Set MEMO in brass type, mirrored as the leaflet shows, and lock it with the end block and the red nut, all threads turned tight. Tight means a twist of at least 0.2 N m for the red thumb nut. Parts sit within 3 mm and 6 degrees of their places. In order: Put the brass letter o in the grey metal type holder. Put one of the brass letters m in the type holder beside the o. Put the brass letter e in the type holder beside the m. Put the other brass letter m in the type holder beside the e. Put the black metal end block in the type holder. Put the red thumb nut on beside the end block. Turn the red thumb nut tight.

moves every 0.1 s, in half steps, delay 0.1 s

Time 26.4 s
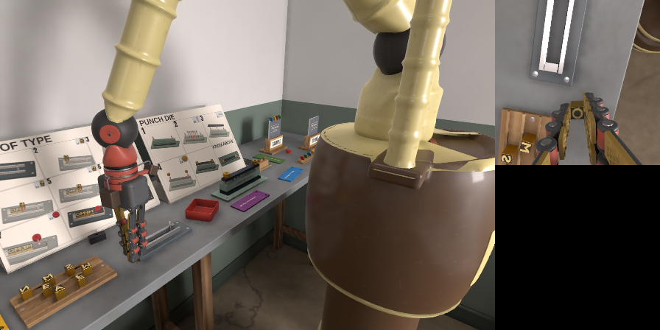C521 R437604389499600500590501456016e491443397

R522474597500526500500
R521496601500528500500
R514506582500524500500
R509520544
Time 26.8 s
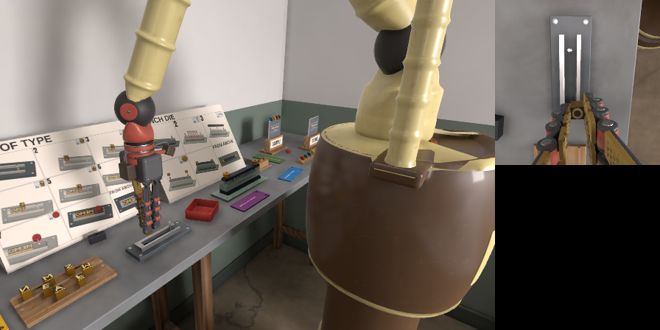C521 R441601407499600499581500442016e493440407

R504528513502504498500
R502518498
R503502496
R506496501500500502500
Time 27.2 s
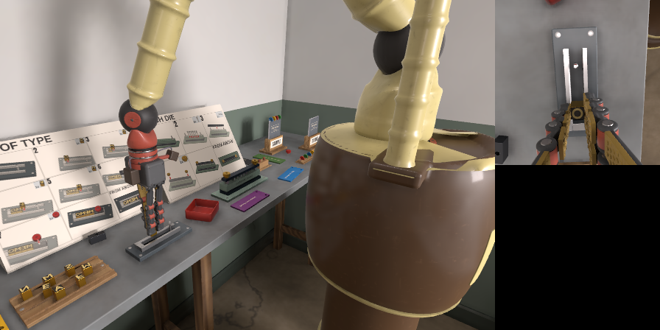C521 R441606410500600500579500439016e491444410

R506496503
hold
hold
hold
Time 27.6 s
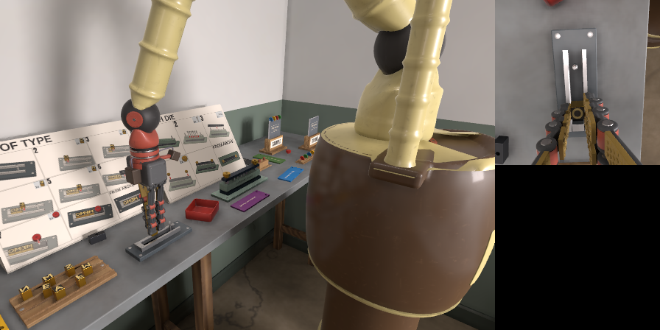C521 R441606411500600500579500439016e491444411

R502496498
R502496498
R502496498
hold
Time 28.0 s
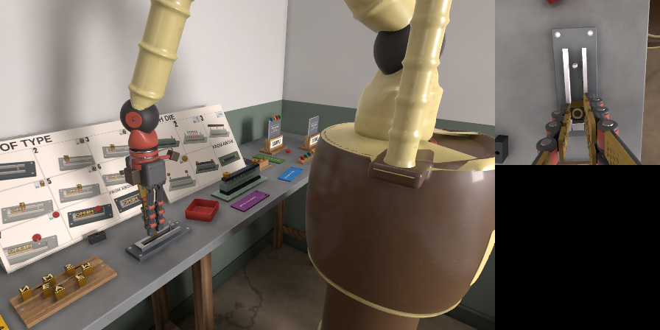C521 R441606410500600500579500439016e491444411

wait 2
R500500498
R497502495
R497504495500500498500
R497504495
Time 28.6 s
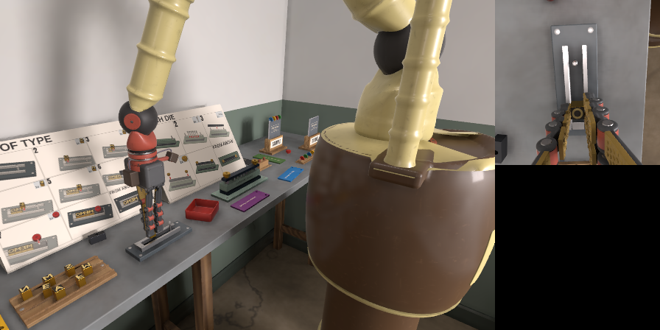C521 R440608410501600500579500439016e490445410

R497504493
R497502493
R499504494
R497504493
